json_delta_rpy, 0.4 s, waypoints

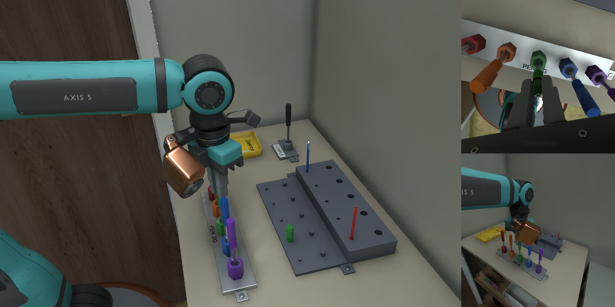R 423 1 132, 0 0 -100, 47 -88 0, 11. Camera 363 -569 597, 13 82 -56, 98 -21 -8

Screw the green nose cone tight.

{"arm": {"position": {"x": -0.4, "y": -0.1, "z": 0.2}, "rotation": {"roll": 0.0, "pitch": 0.1, "yaw": -15.5}, "grip": 0.17}}
